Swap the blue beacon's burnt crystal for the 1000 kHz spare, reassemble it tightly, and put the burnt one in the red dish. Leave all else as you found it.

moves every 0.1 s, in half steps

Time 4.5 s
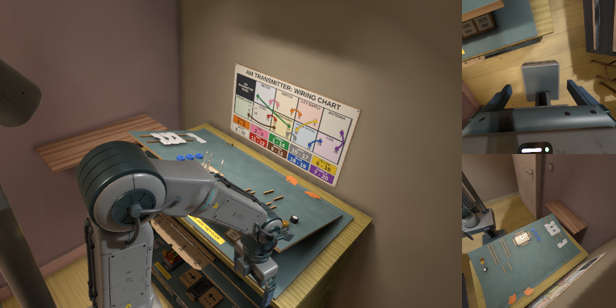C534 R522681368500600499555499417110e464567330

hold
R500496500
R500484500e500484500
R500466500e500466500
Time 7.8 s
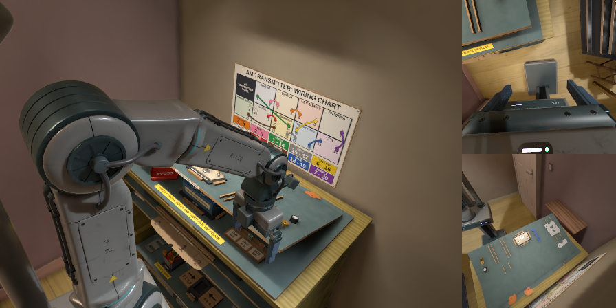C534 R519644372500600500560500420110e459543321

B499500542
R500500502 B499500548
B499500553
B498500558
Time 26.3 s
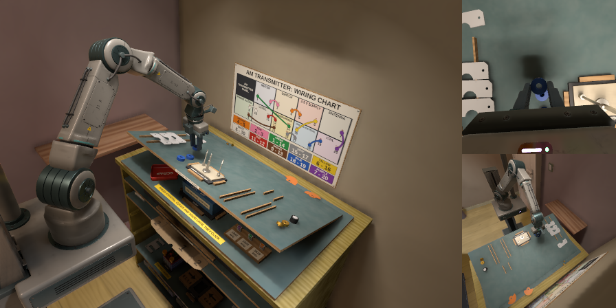C534 R472677522504600505570500428032e414567471

R391460415514500482500
R381462407516502482500
R382468409516502482500
R391476415515500484500
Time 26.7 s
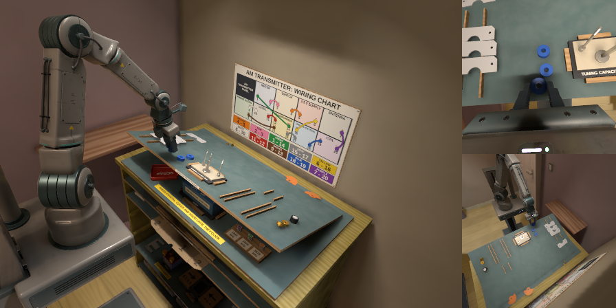C534 R449669504517597517569500428032e398550445

R416484431510500489500
R438496453506500492500
R460532481
R472572503
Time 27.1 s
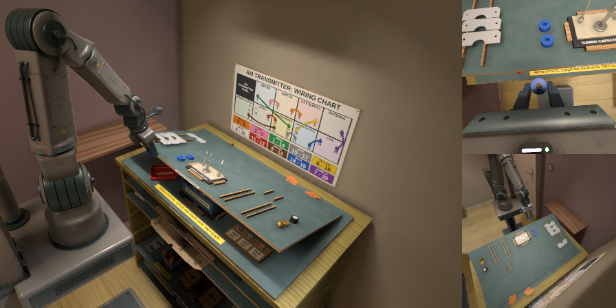C534 R434668494523595523570500428032e393545431

R481610515
R488630517
R506630507
R521616503502500500500
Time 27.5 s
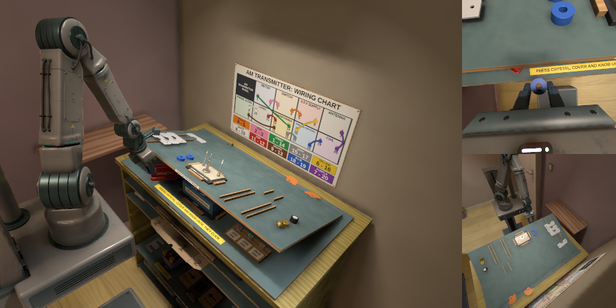C534 R432693496524595522570499428032e396556458

R533600502e568570595
R536588506e560570580
R531572509e548562563
R521554511
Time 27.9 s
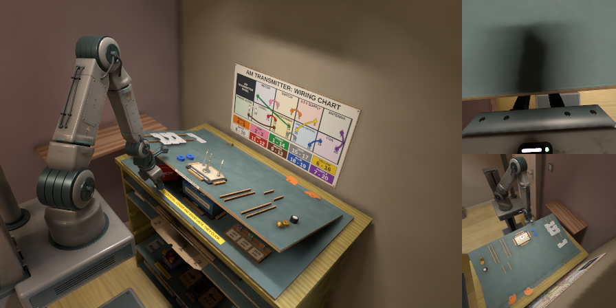C534 R439712497524595522569500428032e408570475

R510530508
hold
hold
hold
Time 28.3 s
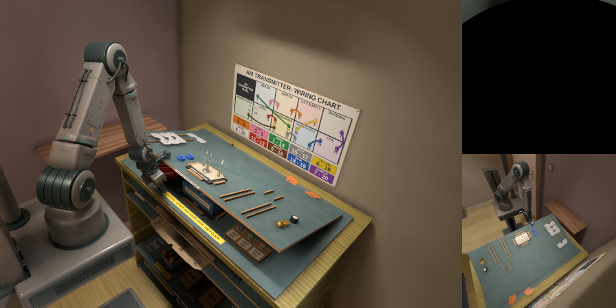C534 R440716498524594523570500428032e411573478

hold
hold
R500504500
R500506500
R500510500
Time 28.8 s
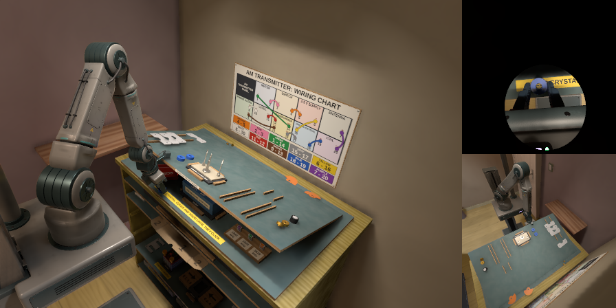C534 R440716498524594523570500428032e411574479

R500510500
R500500500
hold
hold
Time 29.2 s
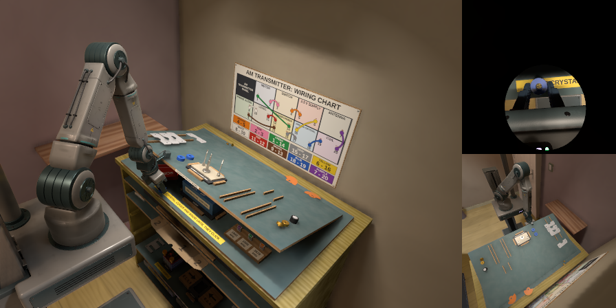C534 R440716498524595523570500428032e411574479

hold
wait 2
R500498498500500500510
R500500498500500500508
R500500500
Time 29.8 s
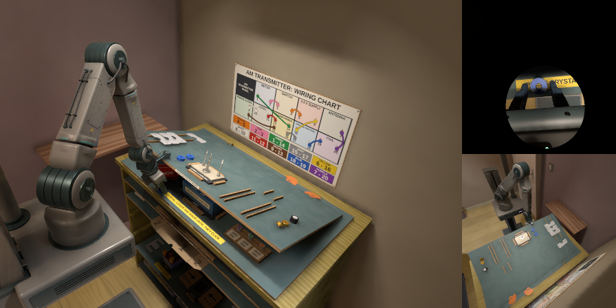C534 R440716498524595523570500428041e411574479

hold
hold
hold
R494476493
R487450489
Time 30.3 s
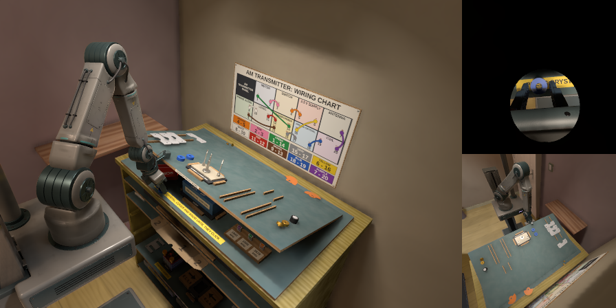C534 R439715498524595522570500428040e410573477

R475428489
R465418492
R462406497
R469396497
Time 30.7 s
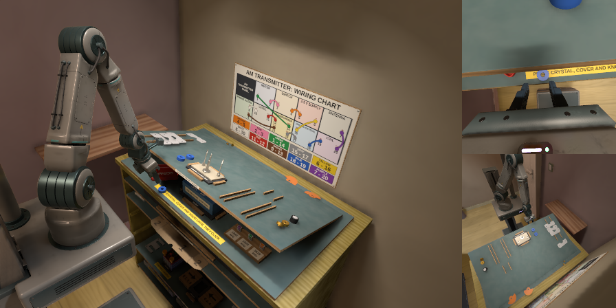C534 R433698497524594523570500428040e400559462

R486378493
R504368489499500502500e468438357
R517378484
R530402487
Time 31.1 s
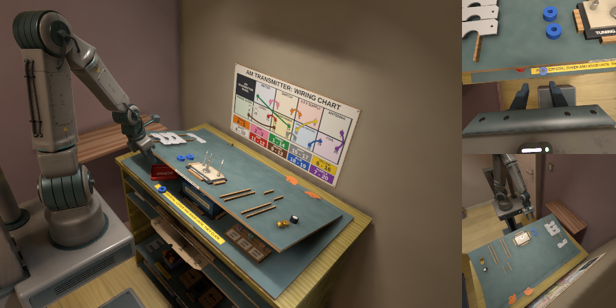C534 R433673494523595523570500428040e393547435

R544448510497500503500
R558488536491500506500
R584514558485500514500e511532615
R602522575482500519500
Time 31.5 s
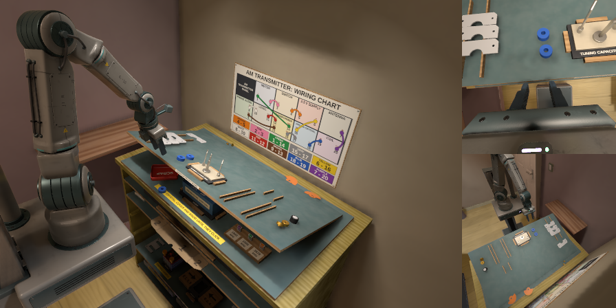C534 R444667500518597517569500428040e396548440

R611526581480500521500
R611532579478500522500
R591534565484498518500
R564536546489498513500
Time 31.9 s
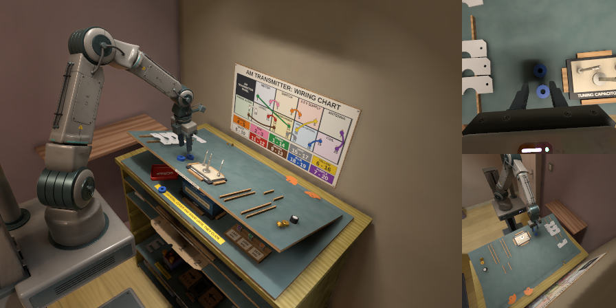C534 R466674515503600502569500428040e409563467

R529536520496500507500
R504538501
R495528495
hold
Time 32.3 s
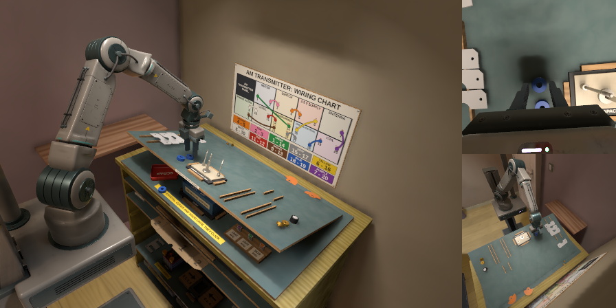C534 R469681517499600500569500428040e414569473

hold
hold
R497504497
R495512495
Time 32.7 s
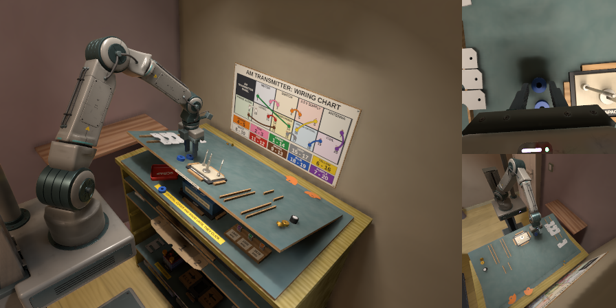C534 R469682517500600500569500428040e414569473

R495516495
R495516497
R497512497
R498508499
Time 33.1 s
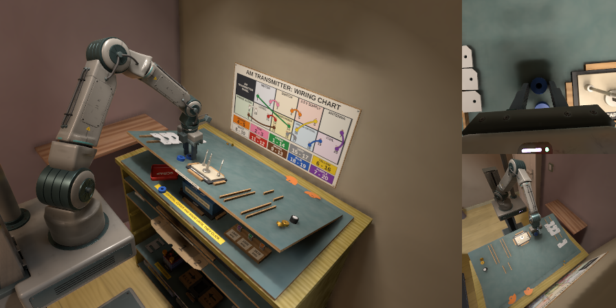C534 R468685516500600500569500428040e414570473

R500504498
hold
hold
R500500500500500500489
hold
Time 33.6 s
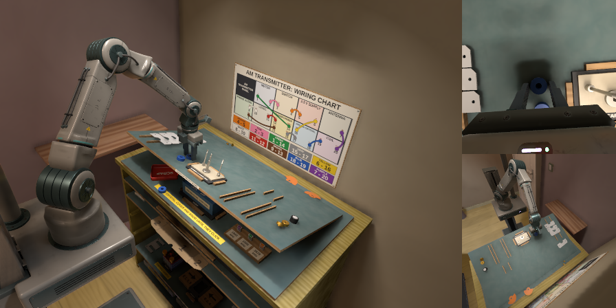C534 R468685516500600500569500428040e415570474

hold
hold
hold
R500500500500500500497
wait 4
R502492501
R505482503
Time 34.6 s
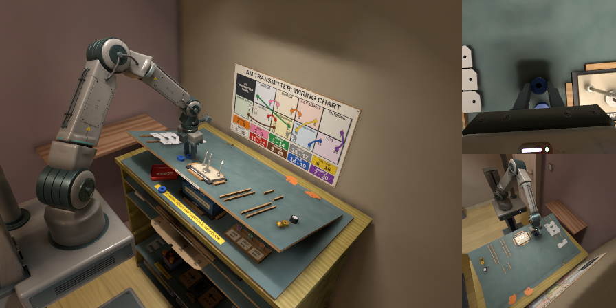C534 R468684516500600500569500428032e415570473

R508466506
R507454511
R482452510501500498500
R448460508504500493500e450468473
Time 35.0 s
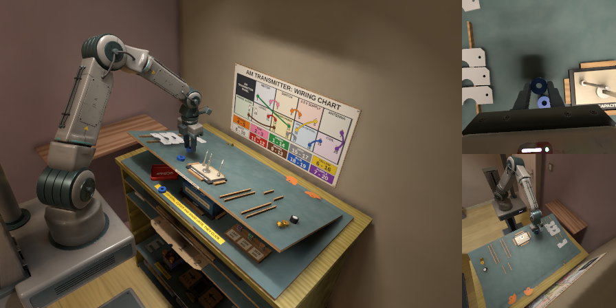C534 R467676518501600501569500428032e413567471

R405466506510500489500e422456457
R370470508513500487500
R346472508517500484500
R337474506516500482500
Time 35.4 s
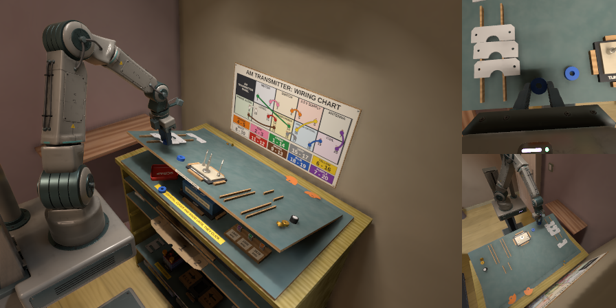C534 R440670520512599512569500428032e395557459

R341478505516500482500
R353484504515500484500
R382488503512500489500e441488450
R412494502508500492500e457494467
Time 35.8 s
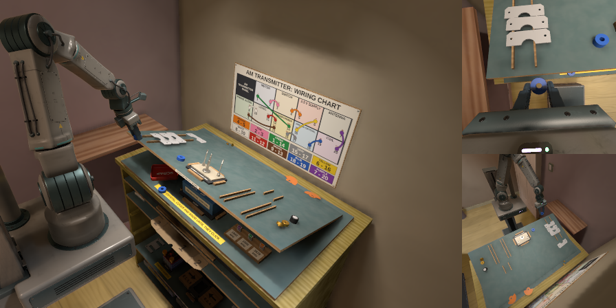C534 R412666521522595521570500428032e379552446

R451524499505500497500
R477564497
R493606497500500500500
R500630500
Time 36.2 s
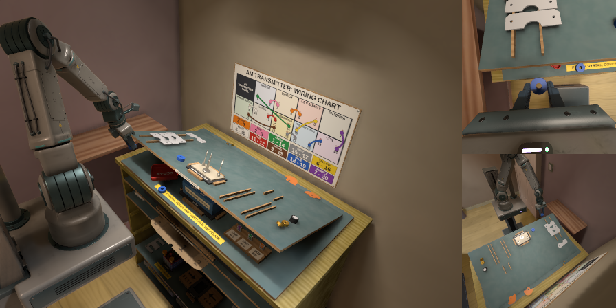C534 R408681521523595523570500428032e373556452

R505632503
R511618510502500500500
R518602516
R521590520
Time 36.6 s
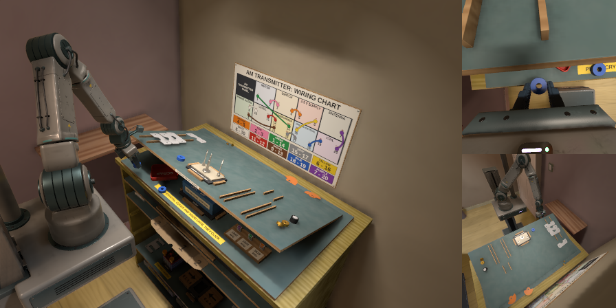C534 R410705523524594523570500428032e375570472

R521574520
R516558517
R510534508
R503514503
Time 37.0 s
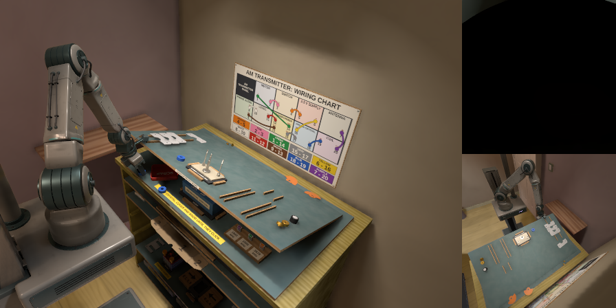C534 R413716526523594523570500428032e379579482

hold
hold
hold
R502502500
R502506500
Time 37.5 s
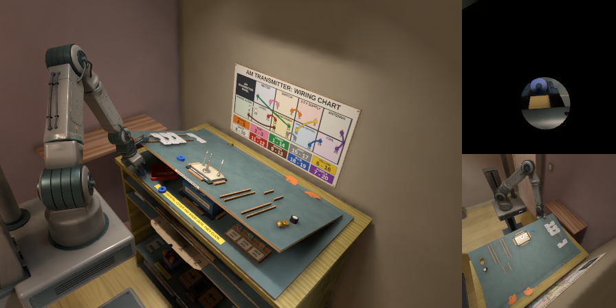C534 R413716526523594523570500428032e380579483

R500508500
R500508500
R500500500
hold
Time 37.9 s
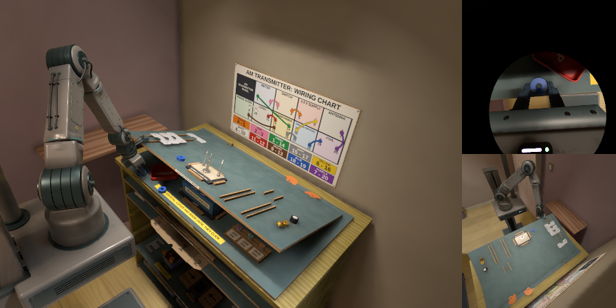C534 R413717526523594523570500428032e379580483

R500500500
hold
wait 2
R500500500500500500510
R500500500500500500508
